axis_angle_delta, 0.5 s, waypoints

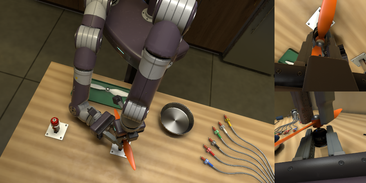R 330 364 935, -26 96 12, 96 27 0, 28. L 330 365 975, 0 -1 -100, 96 -30 0, 32. Base. Camera 601 551 1795, -44 -32 -84, -79 59 18

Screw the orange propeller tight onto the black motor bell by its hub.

right position: 0.0 0.1 0.0; rotation: -0.30 0.95 0.07 0.3; gripper: 1.8
left position: 0.0 0.0 -0.2; rotation: -0.01 -0.08 1.00 2.2; gripper: 0.4
base: 0.0 0.1 0.0
